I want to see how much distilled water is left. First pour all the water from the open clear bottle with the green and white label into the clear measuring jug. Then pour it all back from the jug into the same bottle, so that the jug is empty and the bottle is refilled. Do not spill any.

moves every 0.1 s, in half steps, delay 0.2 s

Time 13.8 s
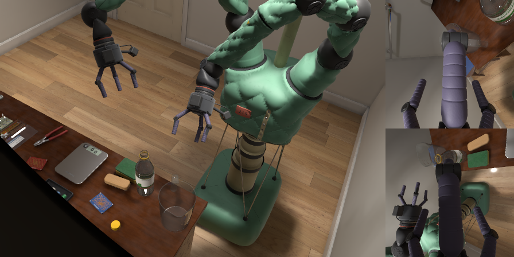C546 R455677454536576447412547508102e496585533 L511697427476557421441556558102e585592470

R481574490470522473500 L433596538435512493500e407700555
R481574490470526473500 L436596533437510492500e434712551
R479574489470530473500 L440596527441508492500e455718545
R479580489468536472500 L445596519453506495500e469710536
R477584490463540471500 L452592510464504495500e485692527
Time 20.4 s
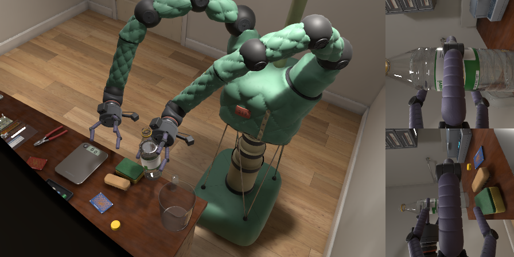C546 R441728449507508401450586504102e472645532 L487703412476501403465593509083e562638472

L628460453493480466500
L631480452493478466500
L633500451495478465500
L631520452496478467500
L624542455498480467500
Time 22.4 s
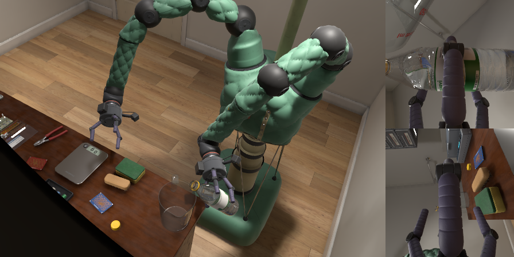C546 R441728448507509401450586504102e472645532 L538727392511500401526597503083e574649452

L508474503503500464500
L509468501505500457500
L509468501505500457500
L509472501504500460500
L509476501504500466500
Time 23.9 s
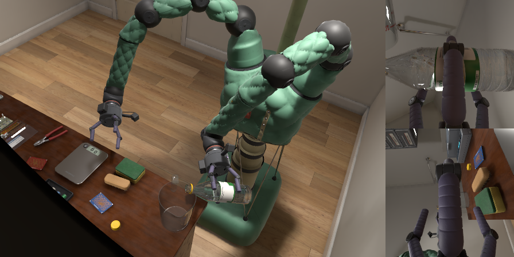C546 R441728449507509401450586504102e472645532 L541718393511500401572569508083e575640450

L504482500501500487500
L504482500501500485500
L504482500501500485500
L503484501502500484500
L503484501503500486500
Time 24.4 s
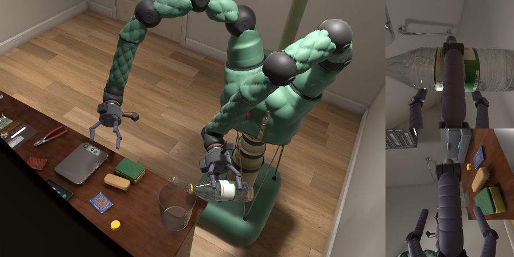C546 R441728449507509401450586504102e472645532 L541715392511500401578562509083e575638450

L503482501501500487500
L503482501501500487500
L501482502501500487500
L500482500501500487500
L500482500501500487500
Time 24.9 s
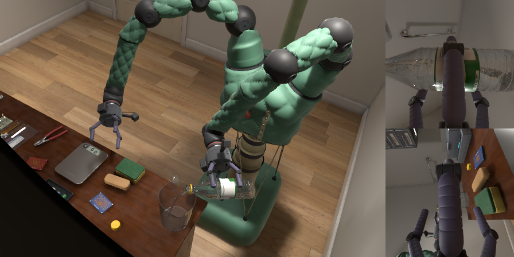C546 R441728449507509401450586504102e472645532 L541713392511500401584554509083e575636450

L500482500501500487500
L498484501501500487500
L498484501501500487500
L498484501501500485500
L498484501501500487500
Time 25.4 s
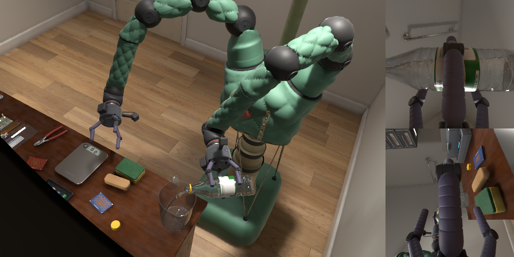C546 R441728448507509401450586504102e472645532 L541710392511500401588546510083e575633450

L498482501501500487500
L498482501501500487500
L498484501503500486500
L497484499503500486500
L496484500501500487500
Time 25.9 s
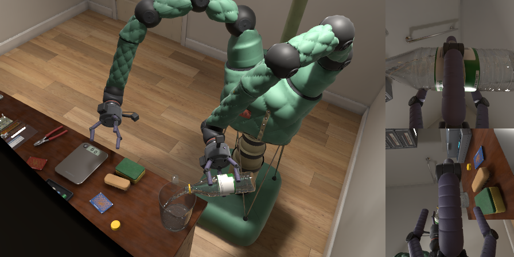C546 R441728449507509401450586504102e472645532 L540708392511500401593536510083e575631451

L496484500501500487500
L496484500501500487500
L494484500501500485500
L494482500502500484500
L492482501502500482500
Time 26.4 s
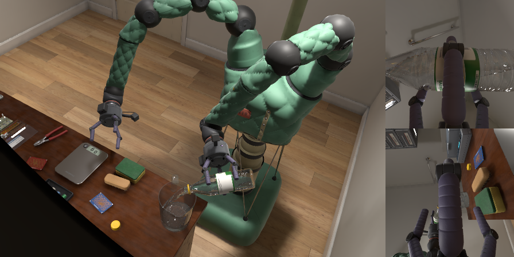C546 R441728449507509401450586504102e472645532 L538705392511500401596527511083e575629451

L491480499503500480500
L489478498502500478500
L487476499502500478500
L485476499503500475500
L482476498503500475500
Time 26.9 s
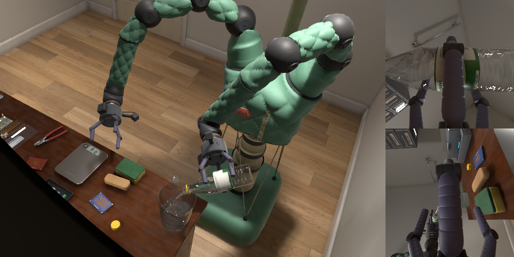C546 R441728449507509401450586504102e472645532 L536702392511500401598514511083e574627452

L482476498503500475500
L482478498503500475500
L482480498503500475500
L480480499503500475500
L482484498502500478500
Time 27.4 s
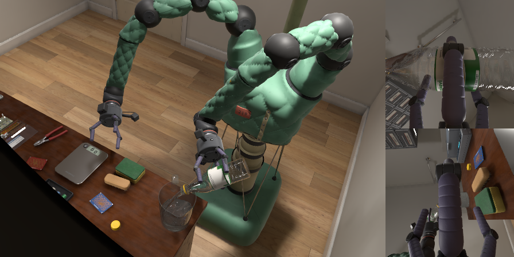C546 R441728449507509401450586504102e472645532 L532698391511500401599496511082e573625453

L487486499502500482500
L493490498
L498492501
hold
hold
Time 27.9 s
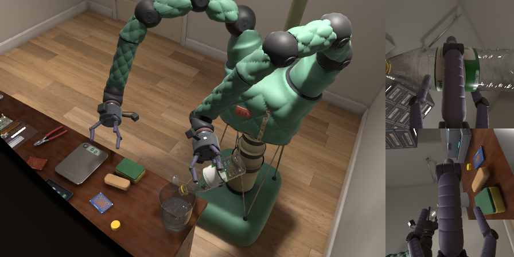C546 R441728449507509401450586504102e472645532 L529696391512500401598483511082e572624453

hold
hold
hold
hold
hold
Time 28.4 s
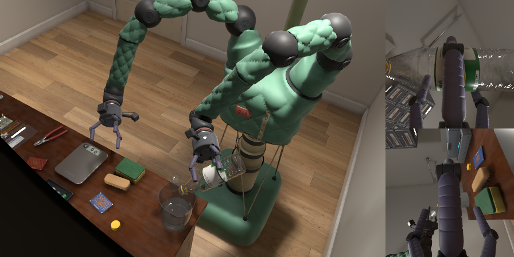C546 R441728449507509401450586504102e472645532 L528696391512500401598483511082e572623453

hold
hold
hold
hold
hold
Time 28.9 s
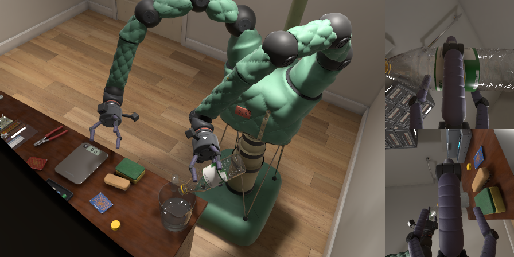C546 R441728449507509401450586504102e472645532 L528696391512500401598483511082e572623453

hold
hold
hold
hold
L505492502499502509500
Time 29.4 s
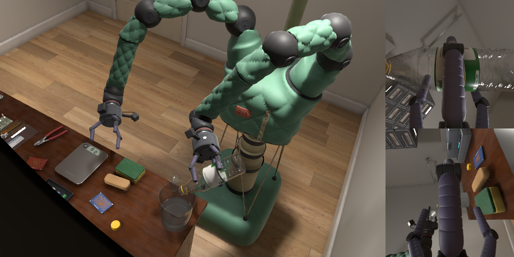C546 R441728449507509401450586504102e472645532 L528696391512500401598483511082e572623453

L509488507497504520500
L518484513496508540500
L526486518494510556500
L532492522493512571500
L535508523493514578500
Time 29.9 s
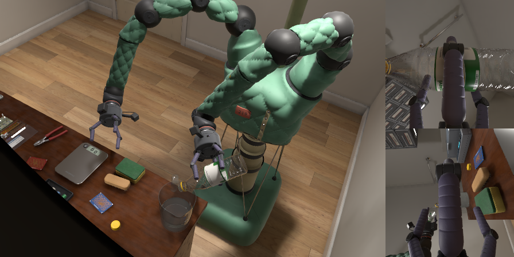C546 R441728449507509401450586504102e472645532 L530694393508500400600500508082e574621454

L530520523495514581500
R504496500 L528532522497514581500
R519498499 L524536519499514582500
R542500497 L521542516501516581500
R576502492 L520542512502516583500
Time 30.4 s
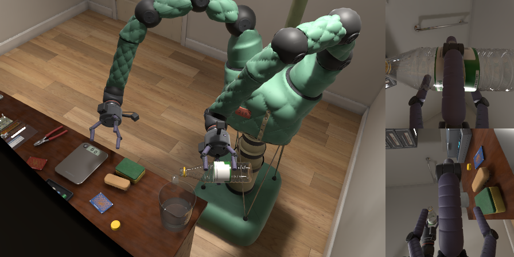C546 R441728449507509401450586504102e472645532 L535698396499499400588547499082e578621454

R608504486500498500500 L518544513504516582500
R633506483 L515546511506516581500
R645506481500496500500 L513546512507516581500
R650508477 L512548510509516580500
R649510475500496500500 L512546508512516581500
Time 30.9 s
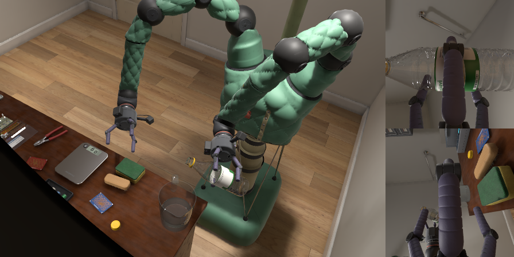C546 R458729446508509401450586504102e474642530 L538707399489498401549587493082e581627452

R649512469500496500500 L509548507512518581500
R645514464500496500500 L509548507514518580500
R635516455500496500500 L507548508513516572500
R620518450 L507546508514514563500
R588516456 L507544506510510543500
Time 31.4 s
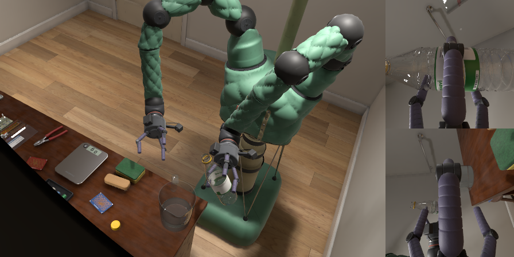C546 R490732439510509401450586503102e481642522 L540718400478497402490599500082e584638449

R559510464 L506538504506506528500
R531504480 L505526502
L503514503
hold
hold
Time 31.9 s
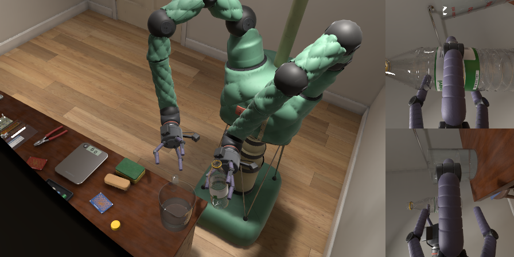C546 R501735432511509401450586502102e485645514 L541725401474497403470595505082e585645448

hold
hold
R502498489498498501493
R504500477498498501469
R508504454
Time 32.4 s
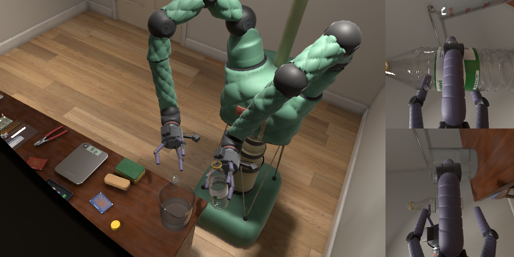C546 R502735432511509401450586502102e485646514 L541726401475497403470595505082e585646448

R511506440
R513506433
R512506437
R511504444
R507502452
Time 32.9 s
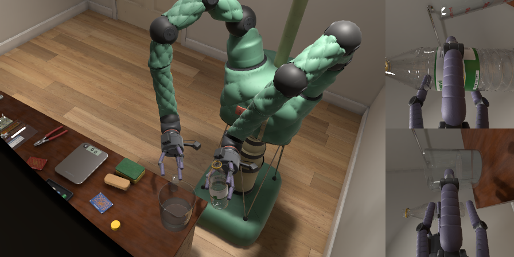C546 R503737421512508401449586501071e488648506 L541726401475497403470595505082e585646448

R505500464
R505498474
hold
hold
hold
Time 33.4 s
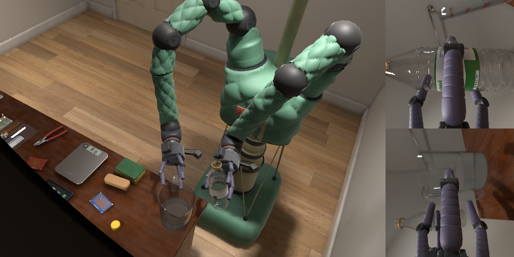C546 R504738413512508401449586501071e490650501 L541726401475497403470595505082e585646448

R503496501500502500460
R503496501500502500460 L503496501501500502500
R503496501500500500460
R503496501501500502460
R503496501501500502460
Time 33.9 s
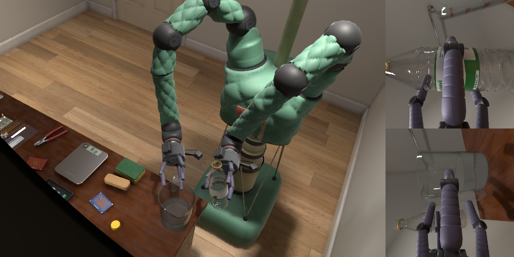C546 R504738413511508401450586502065e490649501 L541726401475497403469595505082e585646448

R503496501500500500460
hold
hold
hold
hold
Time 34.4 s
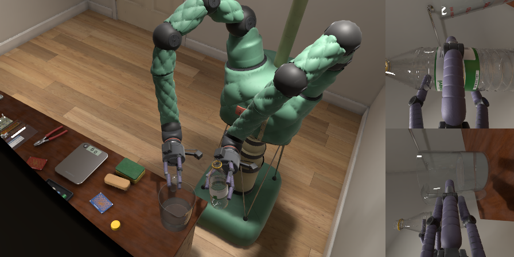C546 R504738413511509401450586502033e490649501 L541726401475497403469595505082e585645448

hold
hold
R501492497504500500500
R502488493510498503500
R499478485517496504500
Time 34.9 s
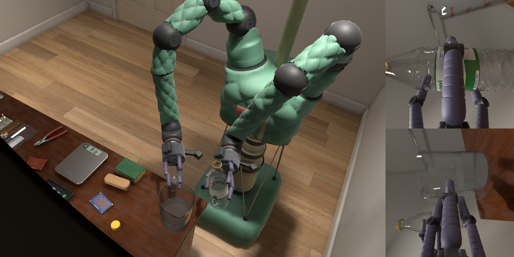C546 R504737413511509401450586502033e490649501 L541726401475497403469595505082e585645448

R497472480523492504500
R492466473528486506500
R488464468531480507500
R486464465531476507500
R486464463531476509500
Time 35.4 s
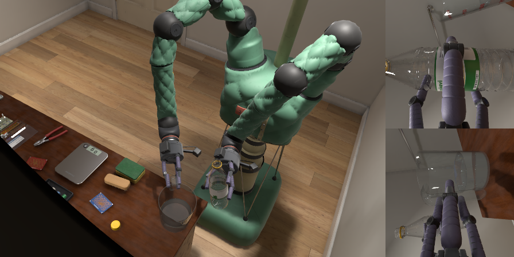C546 R503733410516522404447584511032e491640500 L541726401475497403469595505082e585645448

R488466462530476510500 L501496502499500498500
R489466461530476512500 L500494506498500494500
R493468460528474513500 L496490512496500489500
R495470459529474515500 L494484517494500485500
R499472458527474515500 L489480521493500481500
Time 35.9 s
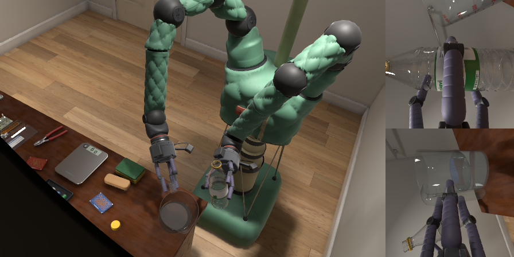C546 R500727401533547418439577520032e491623496 L540725402475497403472596504082e584645448

R501472459526476518500 L486480525490500478500
R502464465524478517500 L484480525489500476500
R499450475519480516500 L482480526488500475500
R490424495513480512500 L480480525488500475500
R479400517507482508500 L480482527489500476500
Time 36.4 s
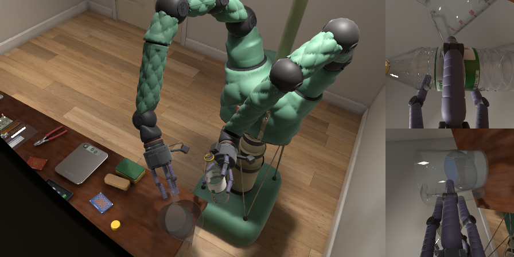C546 R500723394539564434429567523033e493618490 L538723406474495404485599499082e582644451

R463384544503482503500 L478484526491500476500
R452380564500480500500 L475486525491500478500
R440384579500478500500 L472490522492500479500
R434390590498476501500 L471492520494500485500
R430400597498474501500 L472494515496500491500
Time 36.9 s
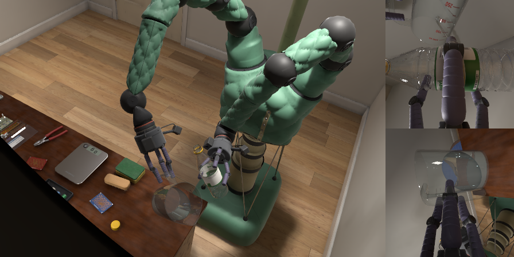C546 R493702401546570445423562515033e494603497 L532720411473493404503600492082e577642457

R429406604497474499500 L473494513
R428412607497472499500 L481496512
R426418610497472499500 L486496509
R426426614498470501500 L493496505
R430434615500466500500
